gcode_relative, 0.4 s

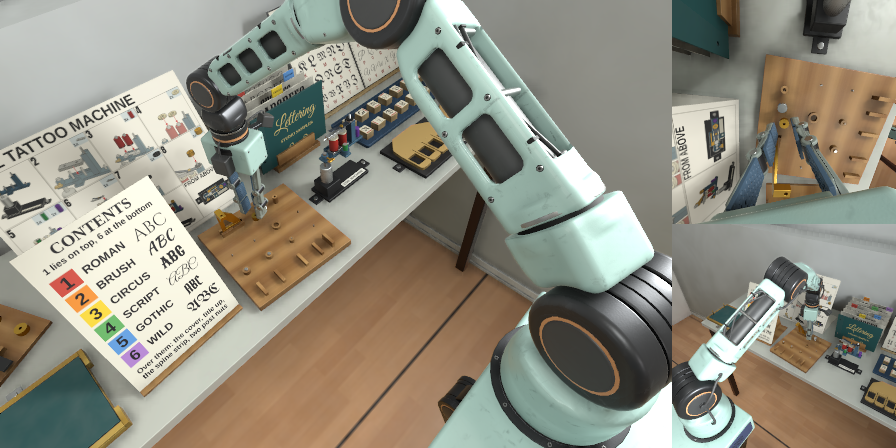R 636 -5 55, 0 1 -100, -94 -33 0, 27. Base. Camera 78 279 682, 48 -44 -76, -72 -69 -5

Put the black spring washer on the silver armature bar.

G91 G1 X-0.2 Y-0.9 Z-6.0
